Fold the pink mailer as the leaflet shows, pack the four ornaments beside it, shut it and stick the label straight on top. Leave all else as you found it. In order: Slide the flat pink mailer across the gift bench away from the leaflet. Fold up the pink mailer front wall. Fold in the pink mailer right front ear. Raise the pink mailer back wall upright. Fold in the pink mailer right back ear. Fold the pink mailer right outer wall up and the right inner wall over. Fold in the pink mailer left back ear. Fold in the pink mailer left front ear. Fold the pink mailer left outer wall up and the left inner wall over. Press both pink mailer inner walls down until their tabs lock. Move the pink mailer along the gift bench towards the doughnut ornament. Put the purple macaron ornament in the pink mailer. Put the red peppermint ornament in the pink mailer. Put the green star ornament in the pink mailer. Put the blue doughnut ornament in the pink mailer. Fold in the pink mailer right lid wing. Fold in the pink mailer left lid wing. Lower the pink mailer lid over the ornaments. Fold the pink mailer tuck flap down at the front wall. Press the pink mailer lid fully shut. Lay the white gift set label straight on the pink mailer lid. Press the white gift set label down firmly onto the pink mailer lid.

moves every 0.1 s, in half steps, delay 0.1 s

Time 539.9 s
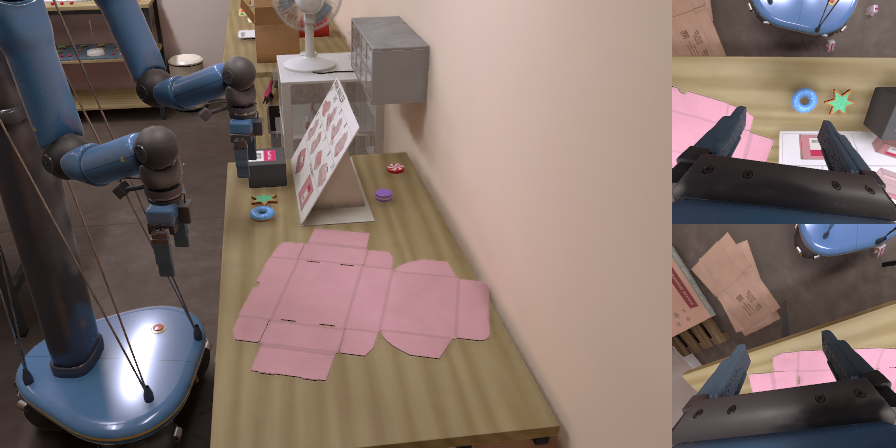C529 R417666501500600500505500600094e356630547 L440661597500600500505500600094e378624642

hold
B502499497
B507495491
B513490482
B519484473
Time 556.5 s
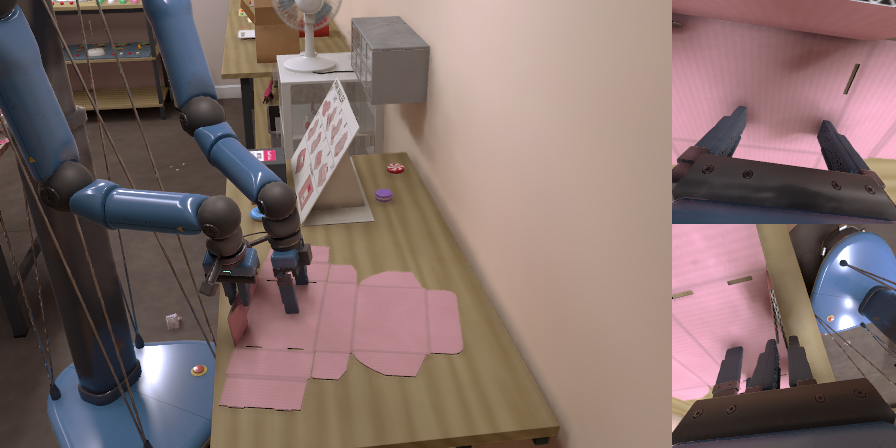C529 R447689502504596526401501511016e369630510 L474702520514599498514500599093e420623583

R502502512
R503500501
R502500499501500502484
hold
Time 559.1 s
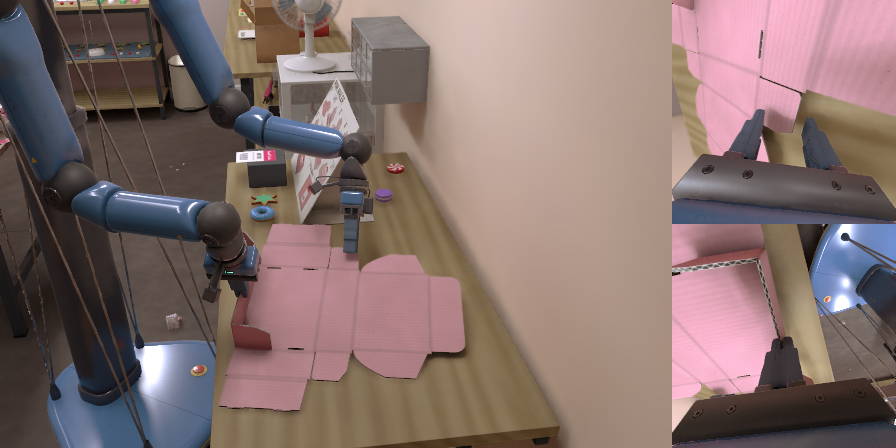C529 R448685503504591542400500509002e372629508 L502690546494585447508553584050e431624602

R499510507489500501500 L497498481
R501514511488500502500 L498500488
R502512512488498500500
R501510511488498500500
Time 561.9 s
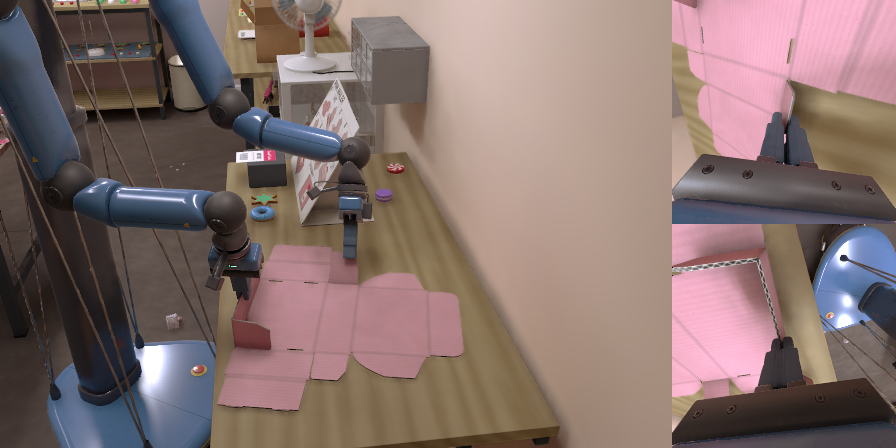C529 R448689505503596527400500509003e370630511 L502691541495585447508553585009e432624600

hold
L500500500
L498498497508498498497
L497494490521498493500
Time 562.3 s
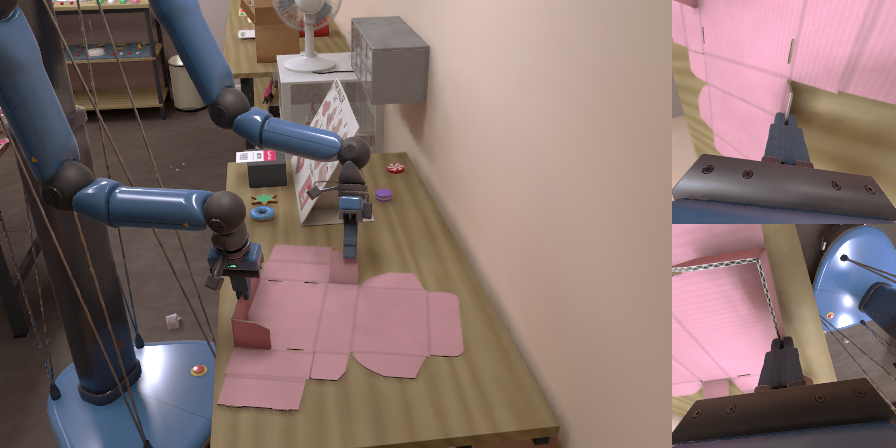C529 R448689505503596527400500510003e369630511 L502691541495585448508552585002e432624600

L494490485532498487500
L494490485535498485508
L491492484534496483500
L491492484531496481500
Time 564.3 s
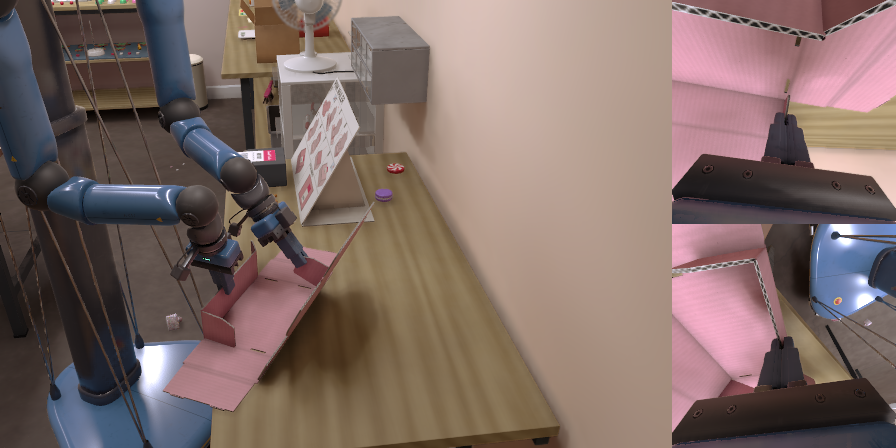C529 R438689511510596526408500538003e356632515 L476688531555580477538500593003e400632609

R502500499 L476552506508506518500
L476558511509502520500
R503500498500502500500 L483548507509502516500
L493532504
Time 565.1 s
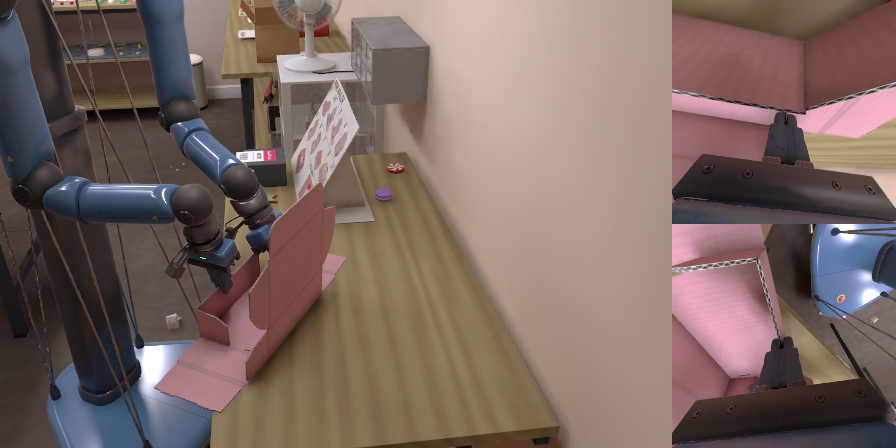C529 R438689511512596524409501541003e353632515 L471696532546586479541500591003e400632609

hold
hold
hold
hold
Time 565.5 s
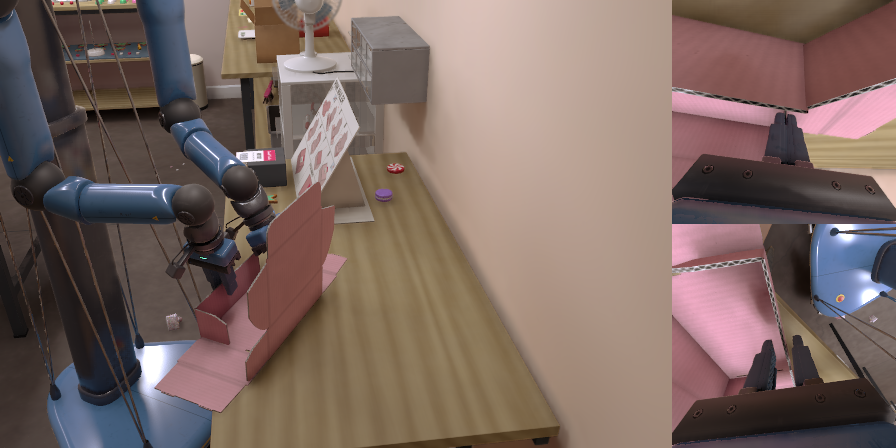C529 R438689511512596525409500541024e353632515 L471696532546586479542500591002e400632609

hold
R503482494502502499500
R505446481503504498500
R508440457505510497500
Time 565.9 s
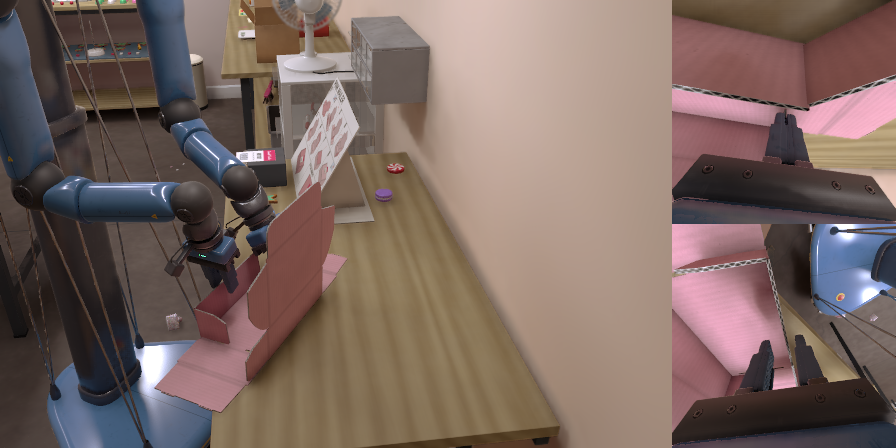C529 R438688511512596525409500542030e354632515 L471696532546586479542500591002e400632609

R511468425510518497500
R513492404513524495470
R512500397515526494500
R513502399515524494500
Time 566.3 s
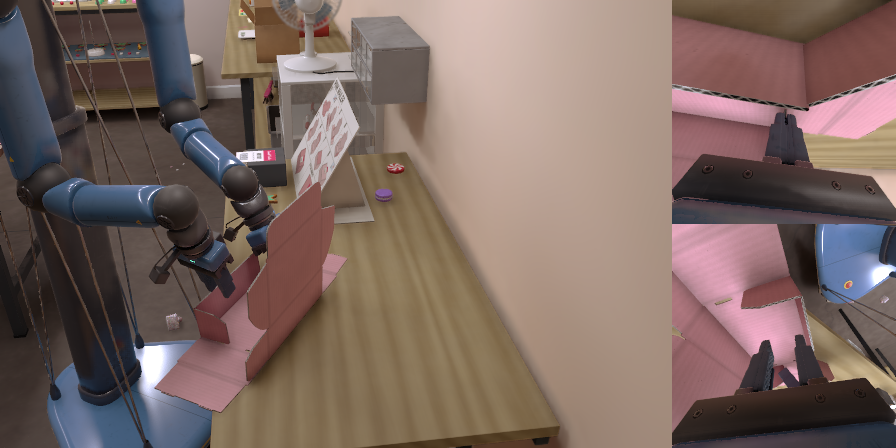C529 R439679496519594530415500553030e357632513 L471696532546586479542500591002e400632609

R513502399512524493500
R515500400512526493500
R515500400513526495500
R525504404513524495500
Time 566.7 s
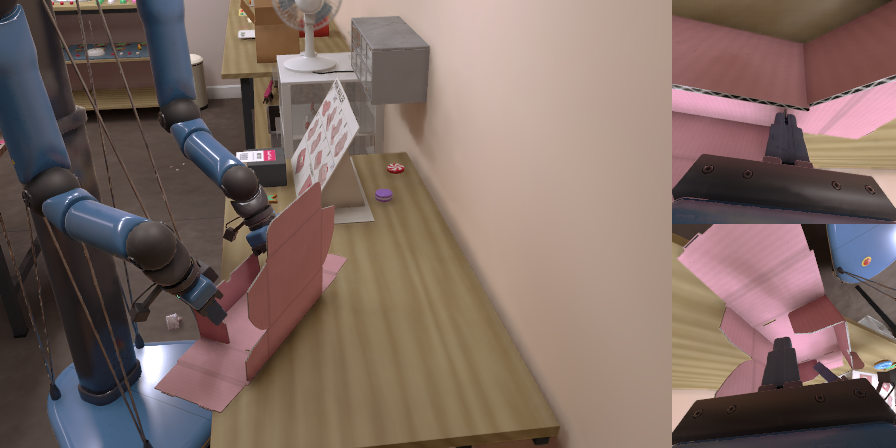C529 R442679471531588536429497570000e365630505 L471696532546586479542500591002e400632609

R544512414512526493500
R563518428514526492500
R575524442514526492500
R578534468512524493500
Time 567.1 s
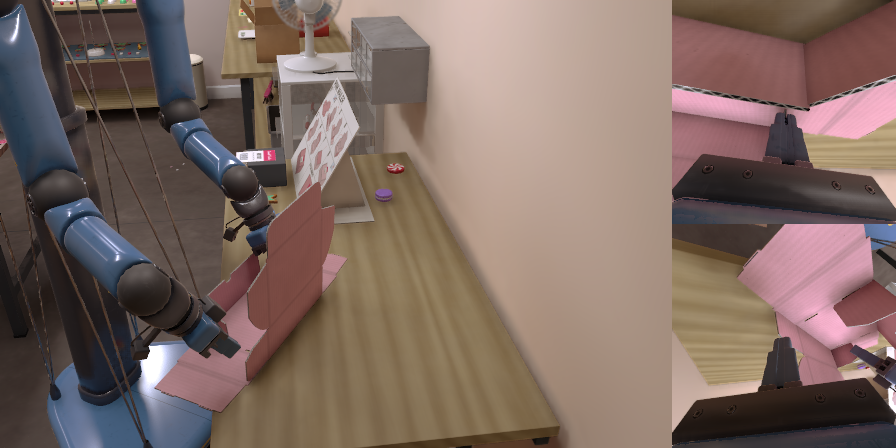C529 R453682453543581539443491582000e374626491 L471696532546586479541500591002e400632609

R575546507510522494500
R540548535508520498500
R484542550504516503500
R444528561498516505500
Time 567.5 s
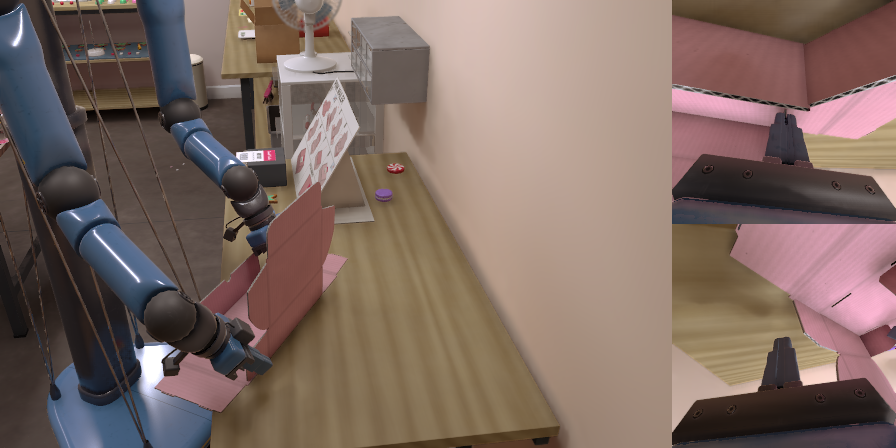C529 R464690453551577538455486588000e381622486 L471696532546586479541500591002e400632609

R433510565498520508500
R446500567500524512500
R472498561499530514500
R495500553497532515500
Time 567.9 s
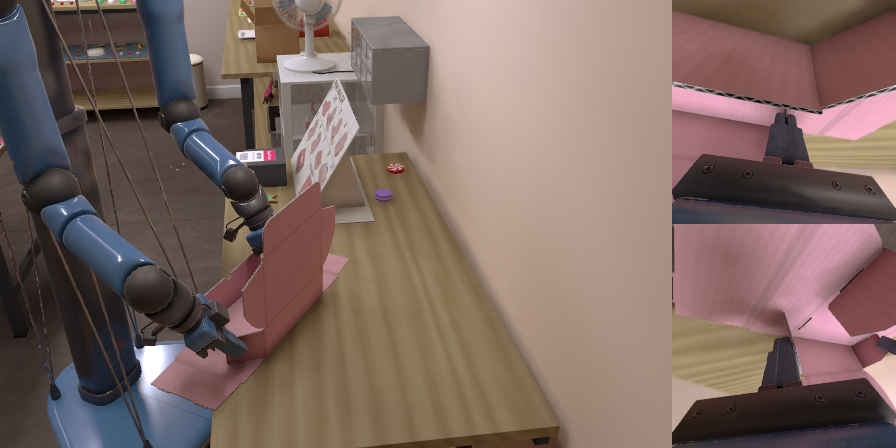C529 R451693468551581528473485595000e365630503 L471696532546586479541500591002e400632609

R506502547497532515500
R515502547498534517500
R522502552500534516500
R538502552500532516500
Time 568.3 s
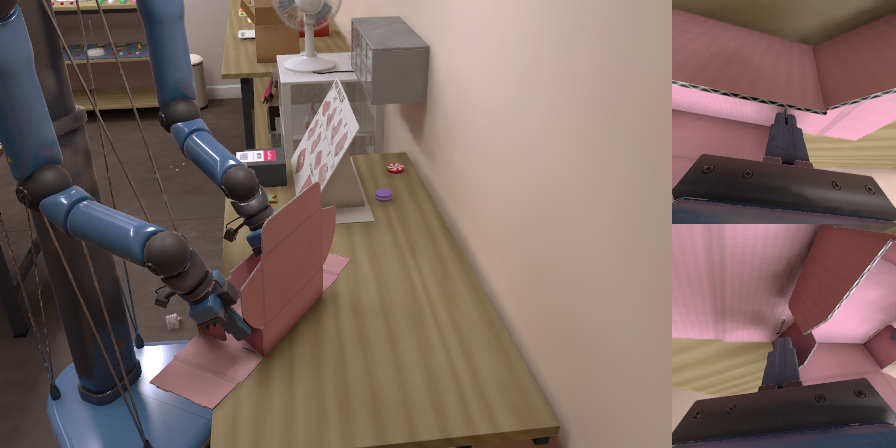C529 R452693479546588513500486599000e358632512 L471696532546586479542500591002e400632609

R560502547501532518500
R559502532502526512500
R530500513
R493480504501504502500
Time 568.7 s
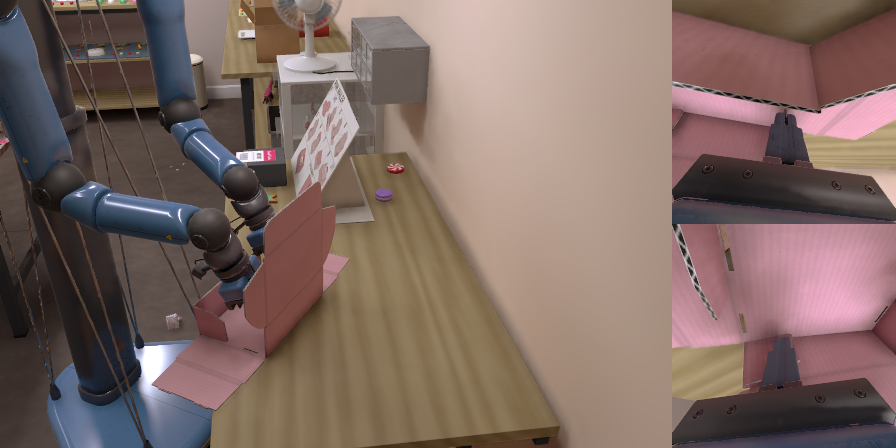C529 R463693488538592504522487597000e365631511 L472696532546586479542500591002e400632609

R463444502 L499512503
R445432487503502498540
R438448459506506499540
R440474433510510501540
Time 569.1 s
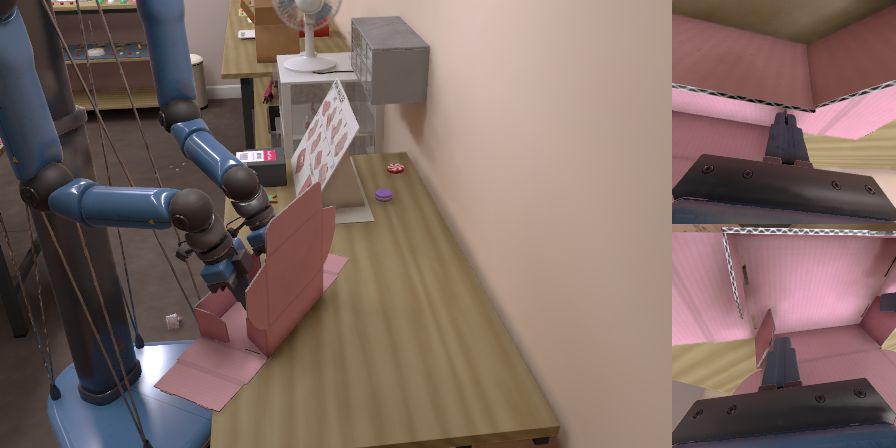C529 R454682486539592505524485596000e359632513 L472696532546586479542500591002e400632609

R444494415513512502540
R448512410512510500540
R452524410510510497540
R455534411509510495535
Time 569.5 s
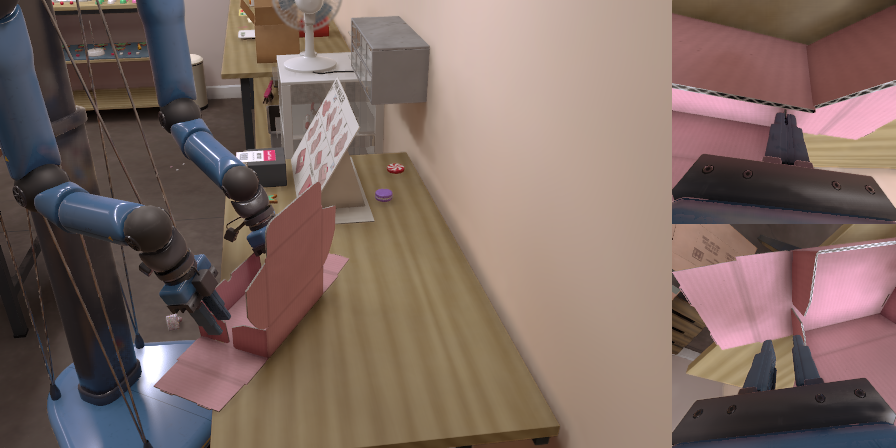C529 R441682468539591510532477592032e356632513 L472696532546586479542500591002e400632609

R459542413509508495500
R461546414509508495500
R461546414508508493500
R461548414508506493500
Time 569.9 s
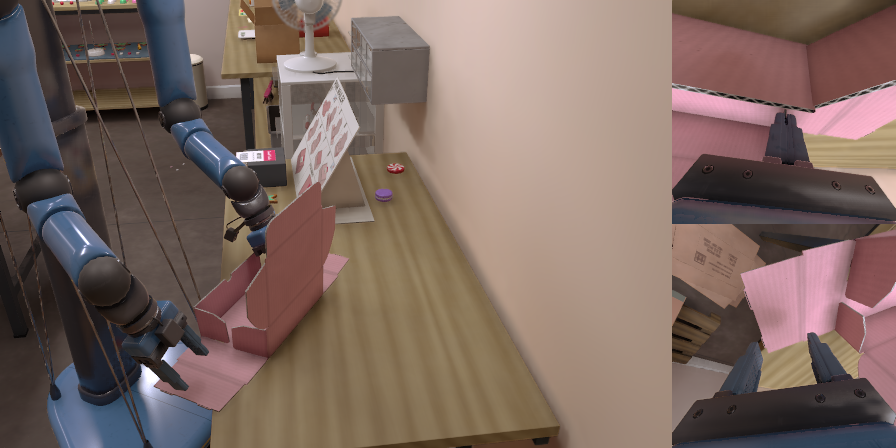C529 R432691448544589514536468588060e359631506 L472696532546586479542500591002e400632609

R460548415508506493500
R470534434504506495500
R485516469502504499500
hold
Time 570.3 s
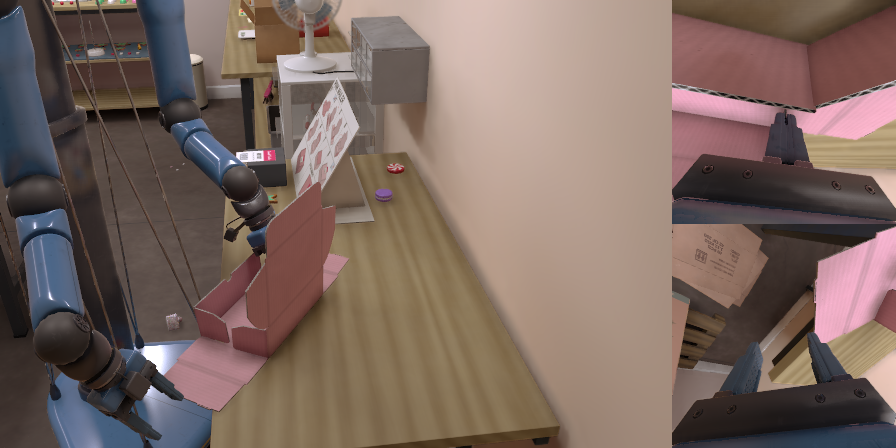C529 R425699433549585516538462584060e363629494 L472696532546586479541500591002e400632609

hold
hold
hold
hold
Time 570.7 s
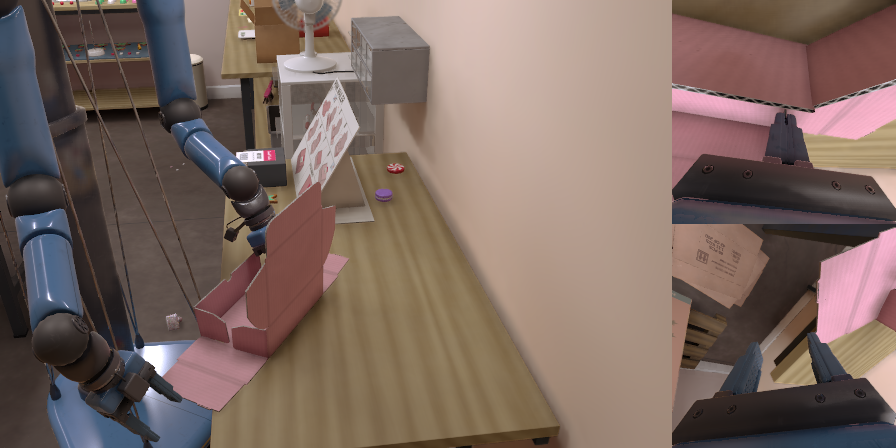C529 R424699433549586516539462584060e363628493 L472696532546586479542500591002e400632609

R503500498
hold
hold
R502502499
hold
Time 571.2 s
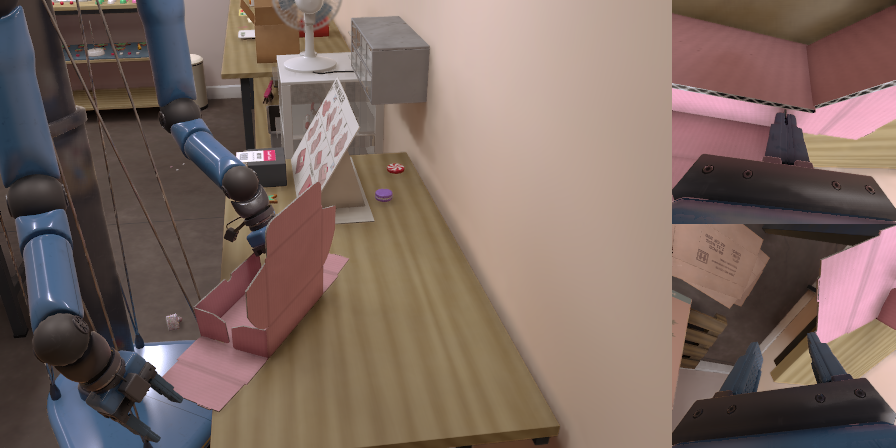C529 R425699432549586516539462584060e363628493 L472696532546586479542500591002e400632609

R503504501
R503524505506500499500
R505546509512500498500
R505556509512502498500
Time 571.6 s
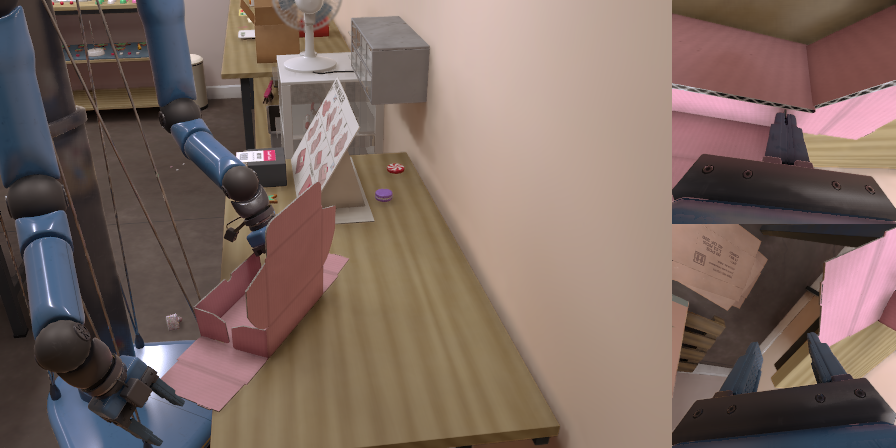C529 R425703433549585519538459583060e364628492 L472696532546586479542500591002e400632609

R507552512511502496500
R516532532515500494500
R523508549516498496500
R519478542507498501500
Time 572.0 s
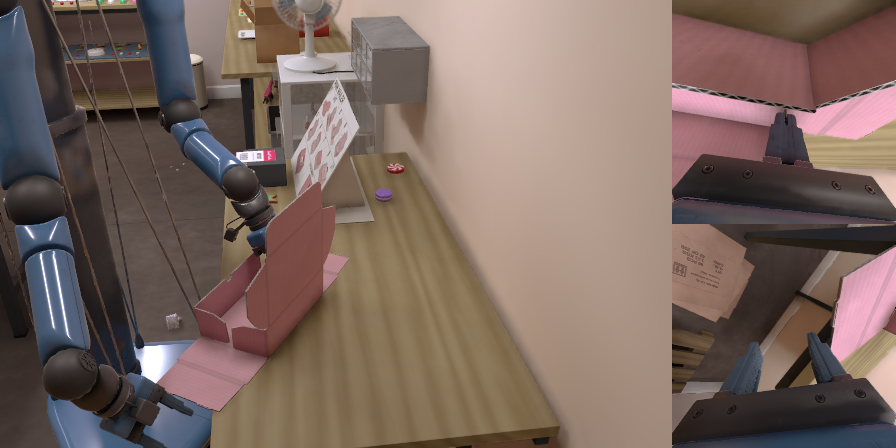C529 R428712439552581528537449578060e367625485 L472696532546586479541500591002e400632609

R512456525499498503500
R512450525497500502500
R516452532495500503500
R519456538495498503500
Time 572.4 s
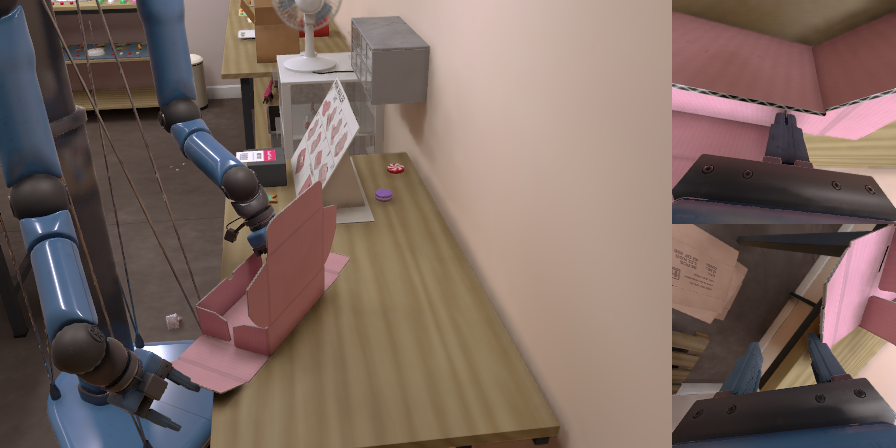C529 R430704443552581528537450578059e364628493 L472696532547586480540500592002e400632609

R521460541495498503500
R523460546498500501500
R525458553503500498500
R527458558506500494500
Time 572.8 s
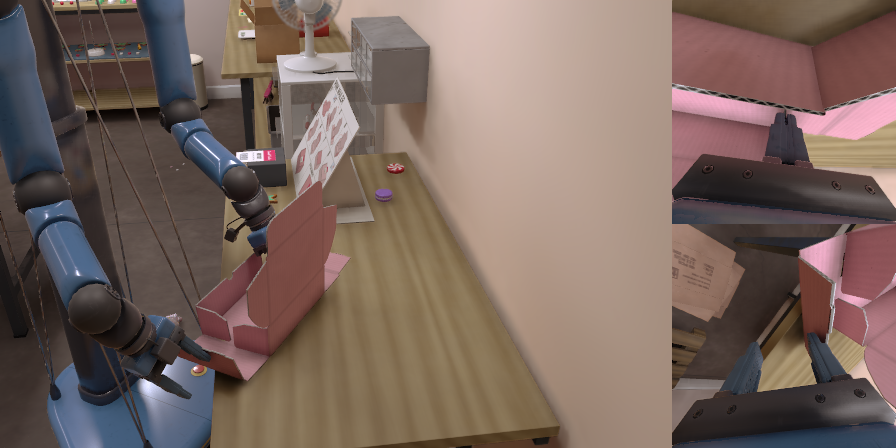C529 R434693453551582526538452579060e361630502 L472696532547586480540499591002e400632609

R527460558509502491500
R530464559509504491500
R531470560507504492500
R532480562502504492500
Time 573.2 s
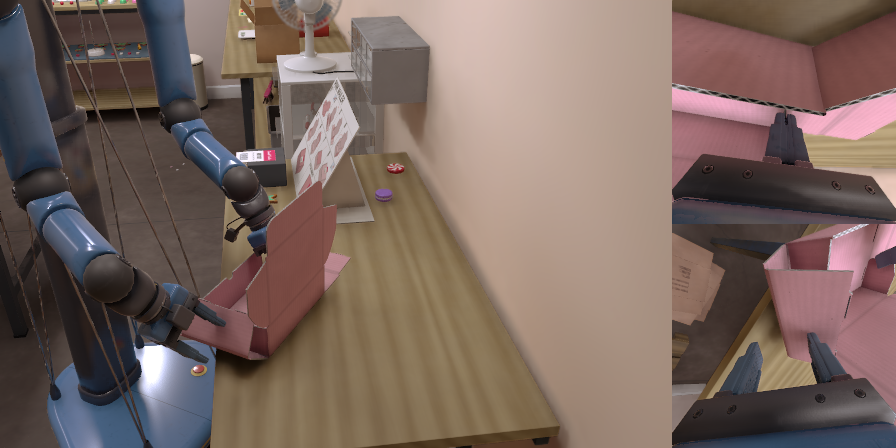C529 R440684466556578529536446576060e357631509 L472696532547586480540499591002e400632609

R532492562498504492500
R530508563492504493500
R527522558485504497500
R521528543477504504500
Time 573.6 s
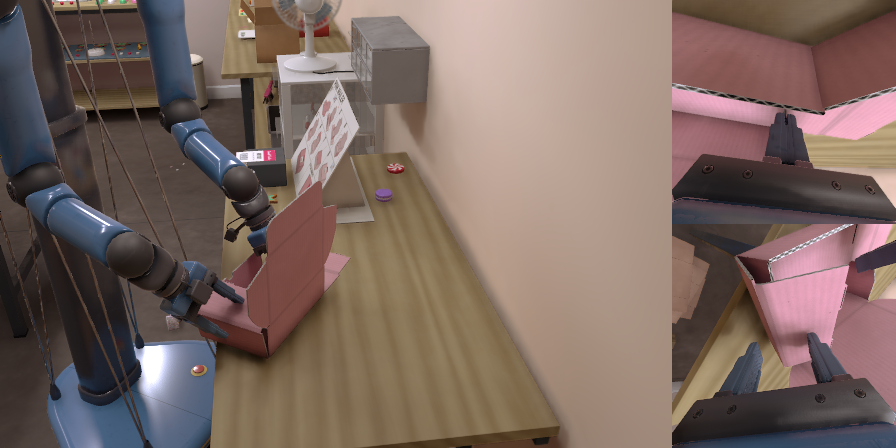C529 R446683478560576525536446576060e352632516 L472696532547586480541500591002e400632609

R514528524470504508500
R506526510466502509500
R501526502465502510500
R499528494466502512500
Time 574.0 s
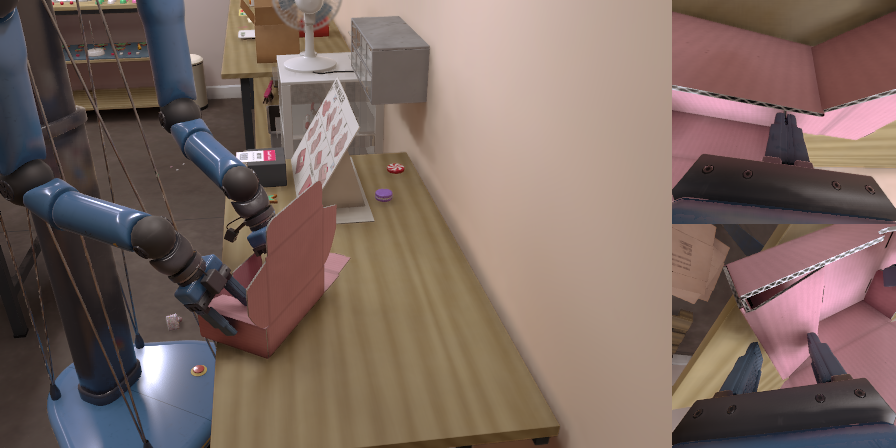C529 R449689485558582506540465585060e346632519 L472696532547586480540500591002e400632609

R498528488467500511500
R499530478467500511500
R501530472469500510470
R499520478481500506500
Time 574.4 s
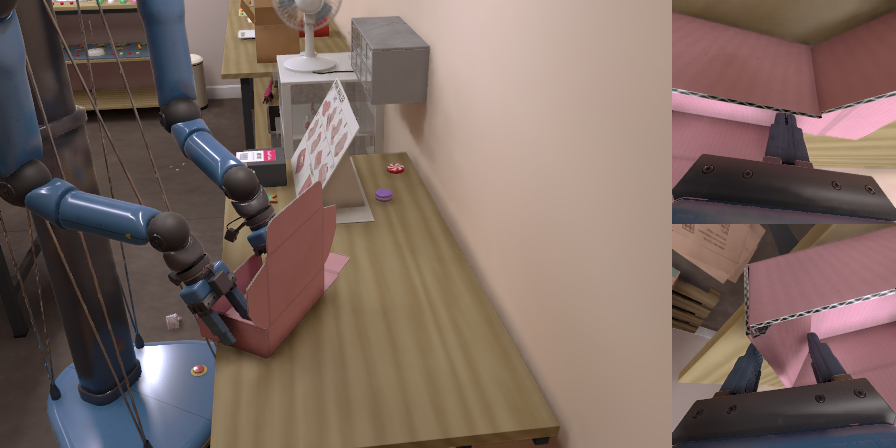C529 R449695482550585482543494590060e345631518 L472696532547586479541500591002e400632609

R499510487
R501506493
hold
hold
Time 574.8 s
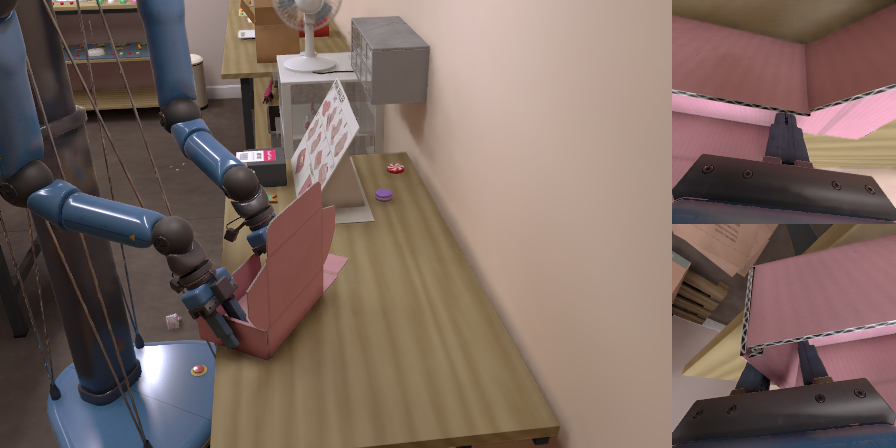C529 R449697480549584478543499590031e346632518 L471696532546586478542500591002e400632609

R496502497499500503470
hold
hold
hold
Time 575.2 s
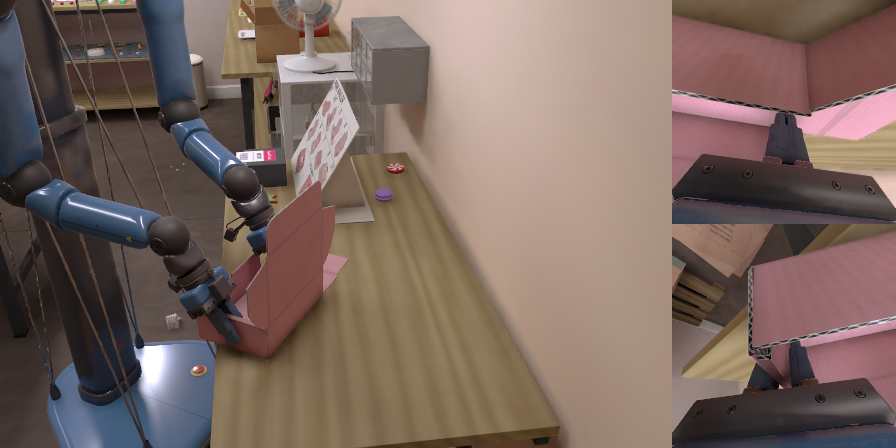C529 R449696480551584480542496591017e346631518 L471696532546586478542501591002e400632609

R500506496
hold
hold
R500508496 L500508504503500505534
R502510495 L500506504
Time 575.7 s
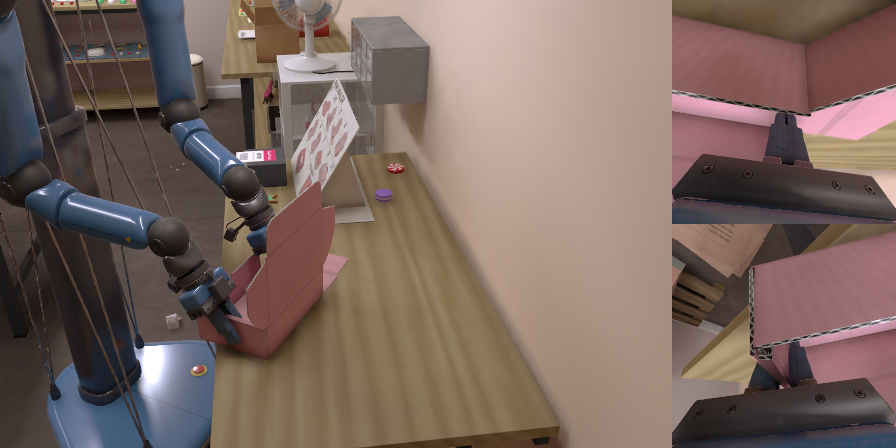C529 R449696480551584480542496591017e346632518 L471696532546586478542501591002e400632609

L499502503
R500510496 L501500502
L502494499
L502492495
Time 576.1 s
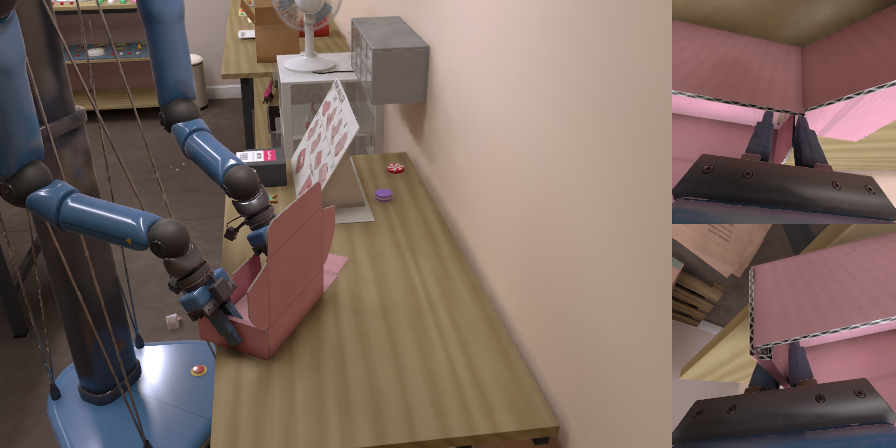C529 R449697480551584481542495591017e346632518 L471696532545587479542500591036e400632609

L507486471
L513482445
L510488431497500504500
L508494427492500507500
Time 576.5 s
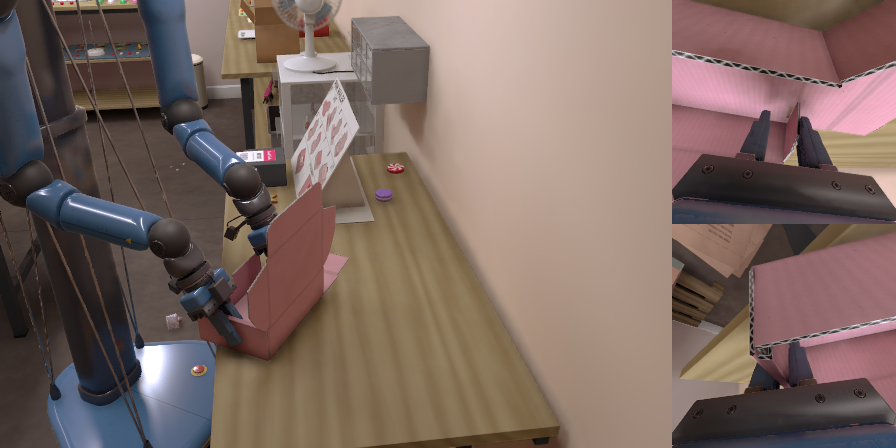C529 R449697480551584481542495591017e346632518 L473693526544587479542500591036e403631604

L519498430490502508500
L526502440492502507500
L519502464495502503500
L504494491497500502464
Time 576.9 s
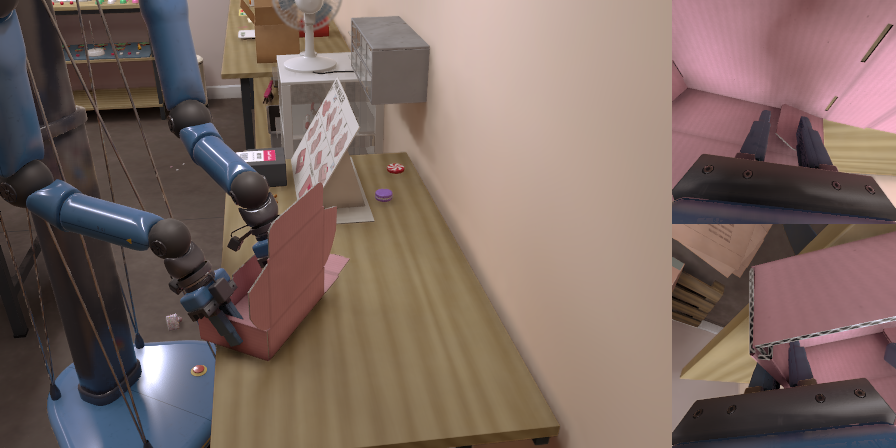C529 R449697480551584480542496590016e346632518 L475693512540588475542507591036e411628593

R496508497 L484462513498500501500
L467434532
L455432548499502503500
L450450562501502506500
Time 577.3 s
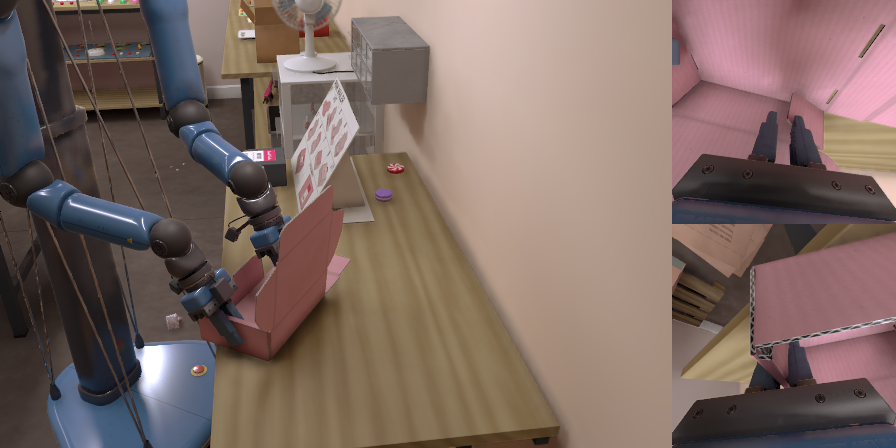C529 R449697479551584480543496590016e346632518 L473685513539588473542509590013e408629596

L446474576502500512500
L445494583502502515500
L445502586503502517500
L442506585503502517500
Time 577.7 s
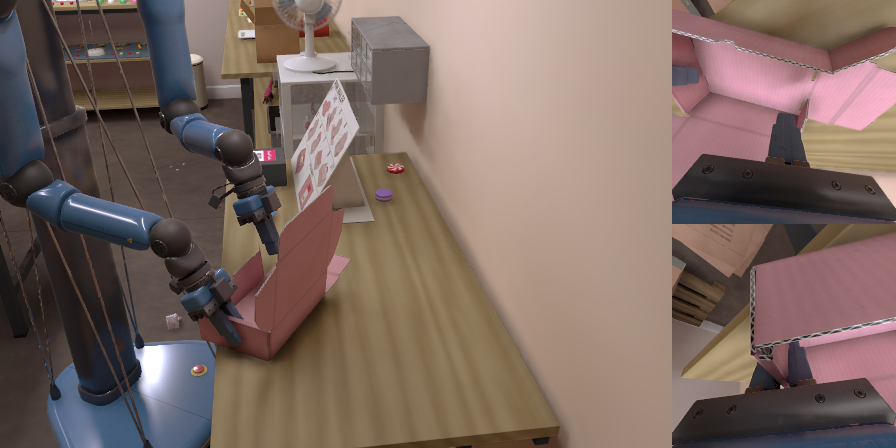C529 R449697479550584480543496590016e346632518 L462678528532591473542512590000e399632611

L436512579503502517500
L430524568503502517500
L440544552502502512500
L458560539501502511500
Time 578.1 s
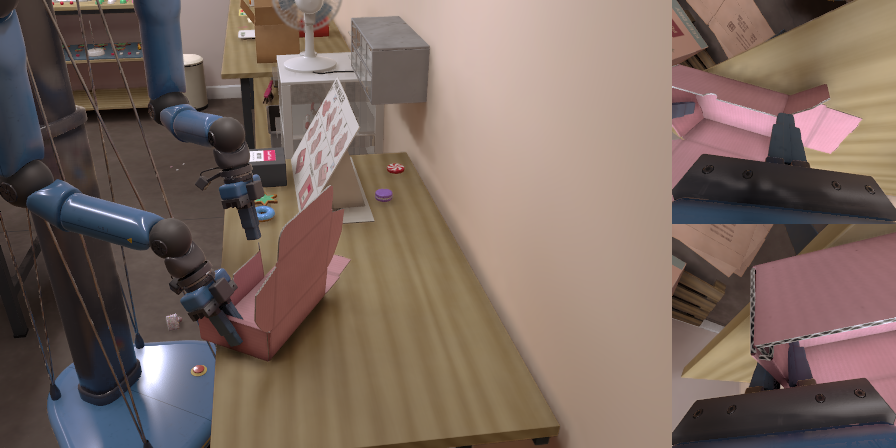C529 R449697479550584479543496590015e346632518 L447680546520594474542516589000e389631625

L495566532501500511500
L535560526503500510500
L570532514503502510500
L588504497502504512500
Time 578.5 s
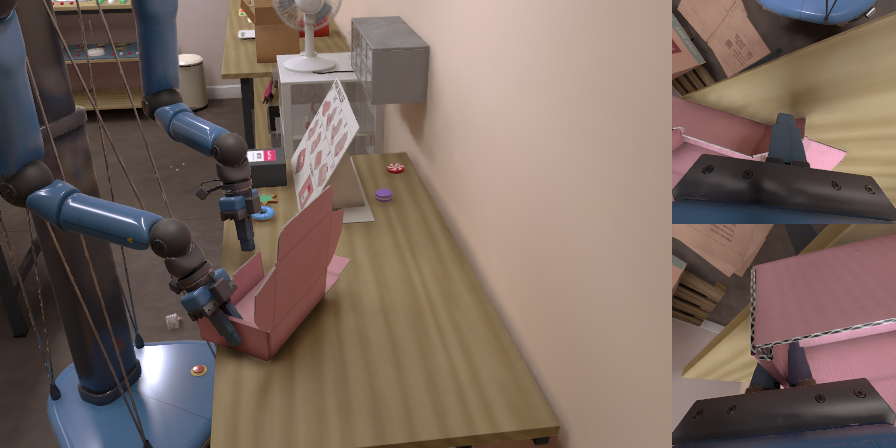C529 R449697479550584479543497590015e346632518 L445694553512596475541518589000e385630627

L578492464503504514500
L555492431505502513500
L520494409508502514500
L489496406510502515500
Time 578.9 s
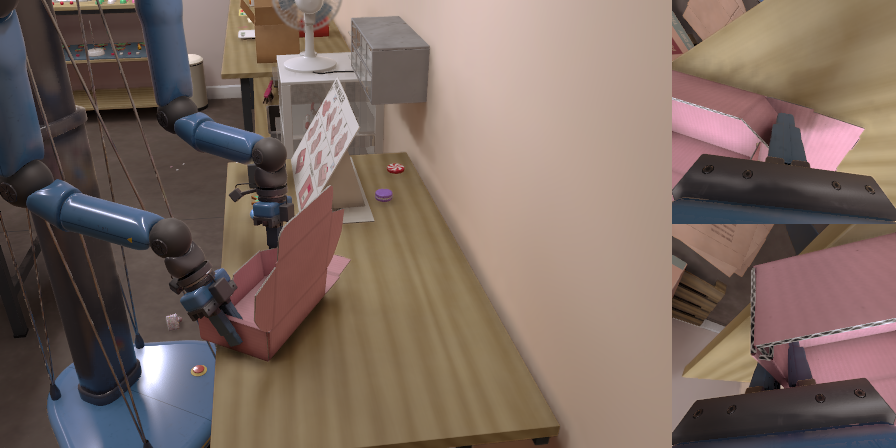C529 R449697479550584479543497590015e346632518 L461694546502597477542520589000e400632611

L456498424510504513500
L433502446509504511500
L449502474507502508500
L484494493502500503540
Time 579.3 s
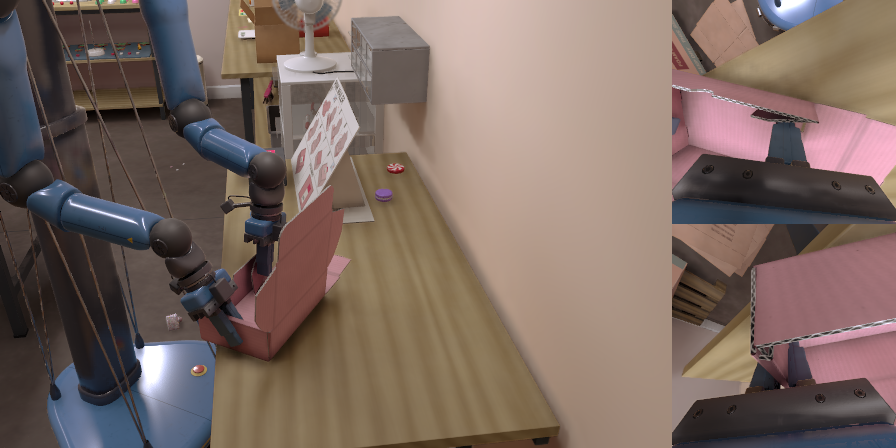C529 R449697479550584479543497590015e346632518 L453694529491598485542517589000e408630600

L509460504499498503540
L527426508498498501540
L551428522494496497540
R502508495497500504500 L569448537486492492540
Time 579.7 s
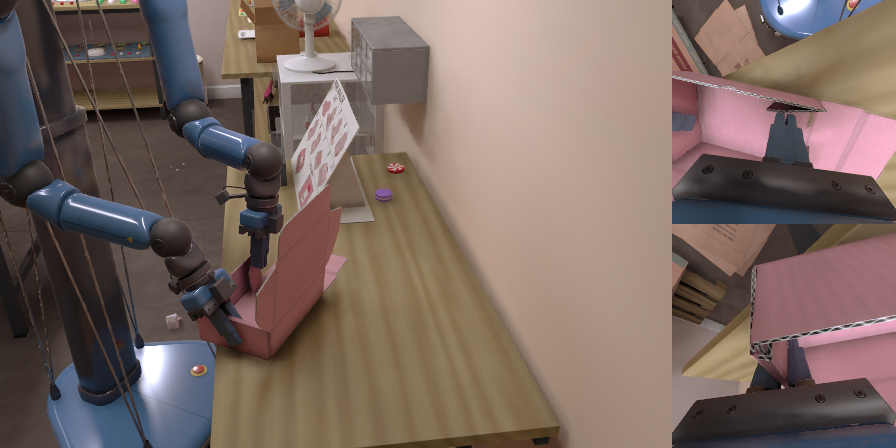C529 R449697479550584479542498591014e346632518 L453687528490598485541517589002e409630599

R514508476497496504500 L581470551484488488537
R530508456497492504500 L585486558483488486500
R538508445497490504500 L584496561481488486500
R540508444500488504500 L579504564481486486500
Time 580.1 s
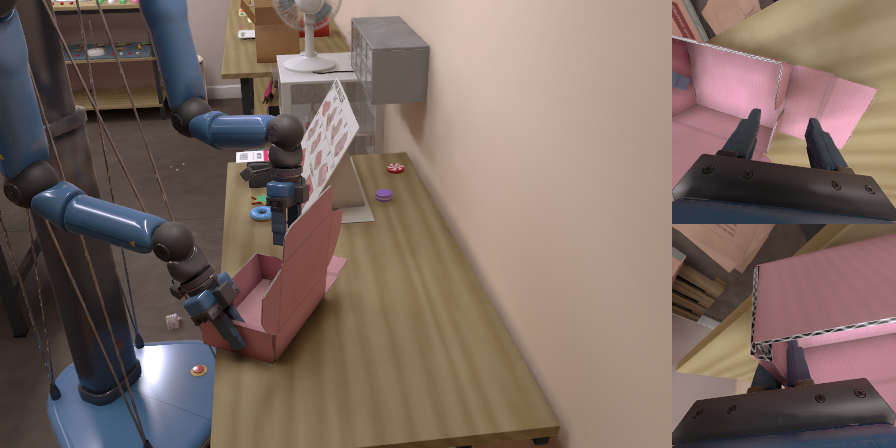C529 R452697475550584479539500592013e351632516 L470677539500596473536525590060e409631604

R537508443500488504500 L567516571481486486500
R533508448501490502500 L556530576481486486500
R519508469 L550538582482486485500
R507508487 L544536576483486486500
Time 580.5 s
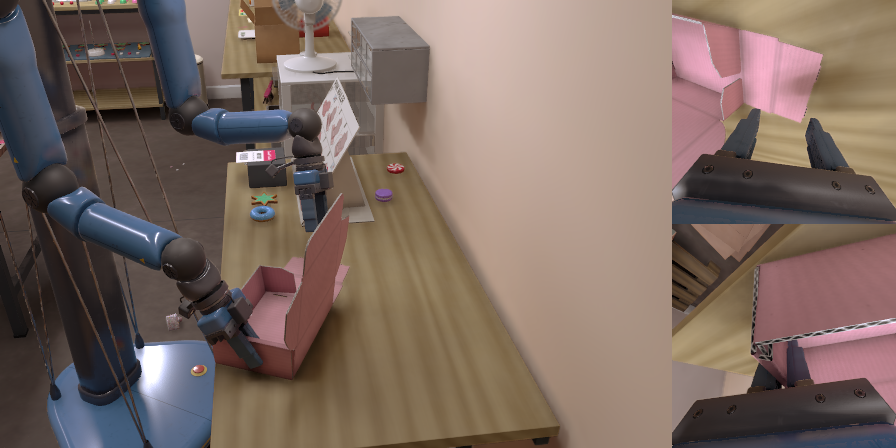C529 R460697464552584483531500595013e362631510 L484679553511591461531534589060e405631611

L525522545
R499508498 L508508514498496497500
L502502499
hold
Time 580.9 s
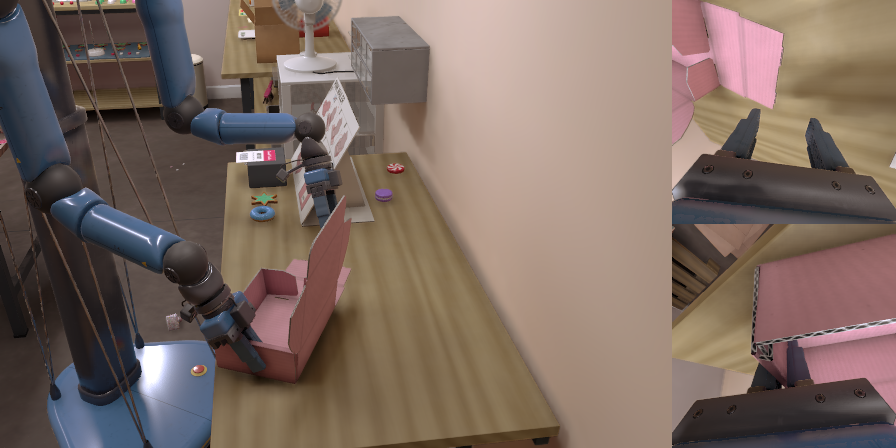C529 R462697462552584484530500596013e363631509 L491685566522586453527541587060e401632613

hold
hold
hold
L502502499
hold
